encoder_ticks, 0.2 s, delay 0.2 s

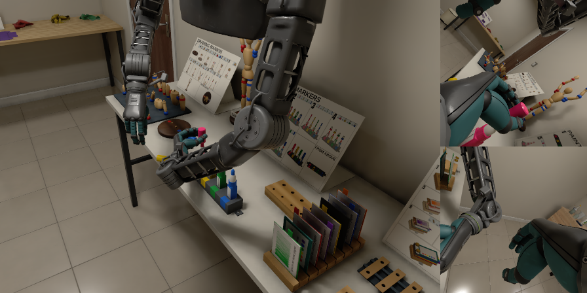R joints -28 51 -32 135 13 -44 11, 241 -141 1023, 0 0 -100, 71 70 0, 40, tips 15 19 124, 24 74 126, 6 75 126, -10 40 66. L joints 22 10 -91 61 -51 73 143, 53 -79 982, -100 0 0, 0 100 3, 20, tips 15 -28 124, 25 -62 126, 6 -63 125, -11 -43 56. Torso joints 631. Base. Camera 683 706 1585, -57 -62 -54, -74 67 1
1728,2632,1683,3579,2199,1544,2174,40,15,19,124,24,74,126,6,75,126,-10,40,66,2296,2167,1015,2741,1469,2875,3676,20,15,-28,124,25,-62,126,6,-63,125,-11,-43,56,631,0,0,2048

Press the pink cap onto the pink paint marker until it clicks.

1728,2632,1683,3579,2199,1544,2174,40,15,19,124,23,75,126,6,75,126,-10,40,66,2283,2118,1016,2630,1474,2908,3622,5,19,-58,113,21,-46,120,6,-51,120,-11,-43,56,631,0,0,2048
